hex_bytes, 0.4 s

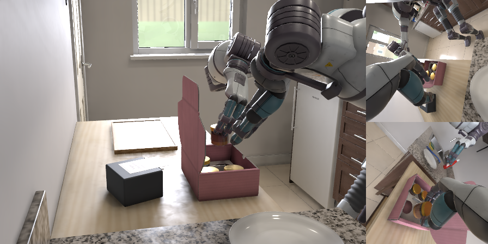R 115 301 1066, -40 92 2, -1 2 -100, 48, tips 21 24 153, 30 91 155, 6 93 155. L 120 219 735, -49 85 20, -38 0 -92, 36, tips 22 -30 153, 30 -86 154, 6 -87 154. Base. Camera 445, 0 26 97, 100 0 0

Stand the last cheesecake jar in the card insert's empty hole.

8618B37E57EB8027F1B8F800800800800800800800800800800800800800800800B1B800800800800800800800800800800800800
